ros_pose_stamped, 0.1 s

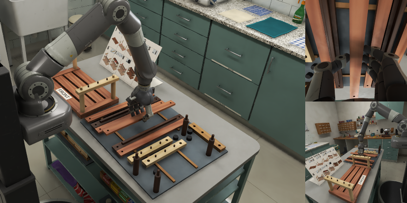R 568 -33 80, 1 4 -100, 6 100 4, 32, tips 0 -29 175, 30 27 178, 0 27 178, -30 27 178. Base. Camera -329 -988 1131, 57 57 -59, 74 -67 8
pose: {position: {x: 0.5679, y: -0.0329, z: 0.0801}, orientation: {x: 0.032, y: 0.999, z: 0.019, w: 0.005}}
gripper: {position: 0.0323}
thumb: {thumb_x: 0.0000, thumb_y: -0.0288, thumb_z: 0.1751}
index: {index_x: 0.0303, index_y: 0.0266, index_z: 0.1781}
middle: {middle_x: 0.0000, middle_y: 0.0269, middle_z: 0.1778}
ring: {ring_x: -0.0303, ring_y: 0.0271, ring_z: 0.1777}
base: {forward: 0.0000, left: 0.0000, turn_left: 0.000}

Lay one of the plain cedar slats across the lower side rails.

pose: {position: {x: 0.5663, y: -0.0216, z: 0.1280}, orientation: {x: 0.050, y: 0.999, z: 0.021, w: 0.001}}
gripper: {position: 0.0179}
thumb: {thumb_x: 0.0000, thumb_y: -0.0083, thumb_z: 0.1676}
index: {index_x: 0.0303, index_y: 0.0148, index_z: 0.1750}
middle: {middle_x: 0.0000, middle_y: 0.0160, middle_z: 0.1748}
ring: {ring_x: -0.0303, ring_y: 0.0162, ring_z: 0.1747}
